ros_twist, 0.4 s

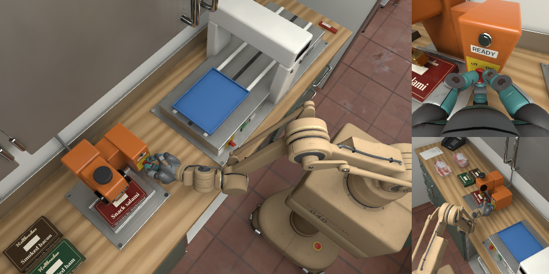R 450 -641 91, 29 -90 -32, -90 -14 -42, 8, tips 0 -14 118, 13 8 121, -12 7 121. Camera 653 -258 1125, -36 -26 -89, -64 77 3

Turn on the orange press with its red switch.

twist: {linear: {x: -0.001, y: 0.011, z: 0.005}, angular: {x: 0.00, y: 0.00, z: 0.00}}
gripper: {position: 0.012}
thumb: {thumb_x: 0.000, thumb_y: -0.039, thumb_z: 0.028}
index: {index_x: 0.056, index_y: 0.034, index_z: 0.040}
middle: {middle_x: -0.062, middle_y: 0.038, middle_z: 0.047}
